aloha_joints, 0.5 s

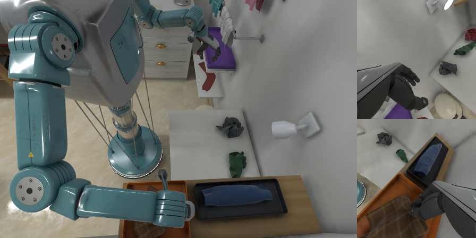R joints 13 59 -11 89 60 -82 -2, 372 -481 411, -43 -5 -90, 89 11 -44, 0, tips 16 38 125, 18 51 126, 4 48 125. L joints 7 26 -14 119 13 -83 27, 427 256 417, 0 0 -100, -100 -6 0, 45, tips 15 -17 124, 21 -77 126, 4 -77 125. Torso joints 580. Base. Camera 357 -536 1079, -2 51 -86, 98 17 8
[0.119, 0.460, -0.237, 2.079, 0.223, -1.448, 0.472, 0.47, 0.015, -0.017, 0.124, 0.021, -0.077, 0.126, 0.004, -0.077, 0.125, 0.232, 1.033, -0.193, 1.555, 1.055, -1.428, -0.042, 0.00, 0.016, 0.038, 0.125, 0.018, 0.051, 0.126, 0.004, 0.048, 0.125, 0.580, 0.000, 0.000, 0.000]

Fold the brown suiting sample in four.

[0.117, 0.460, -0.236, 2.082, 0.223, -1.448, 0.473, 0.47, 0.015, -0.016, 0.124, 0.021, -0.077, 0.126, 0.004, -0.077, 0.125, 0.183, 1.063, -0.149, 1.612, 1.073, -1.406, -0.020, 0.00, 0.017, 0.057, 0.118, 0.019, 0.037, 0.120, 0.005, 0.043, 0.122, 0.580, 0.000, 0.000, 0.000]
